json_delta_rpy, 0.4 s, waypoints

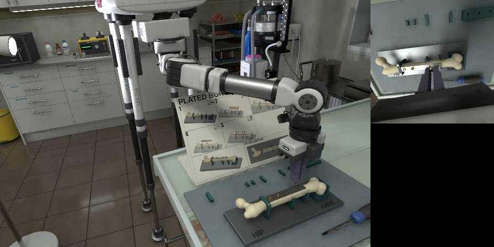R 902 65 117, 0 0 -100, -4 100 0, 8. Base. Camera 1256 -398 552, -82 35 -45, 43 90 -7

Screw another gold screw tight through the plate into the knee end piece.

{"arm": {"position": {"x": 4.6, "y": -7.2, "z": -7.5}, "rotation": {"roll": -0.2, "pitch": -0.3, "yaw": 4.9}, "grip": 0.00}}
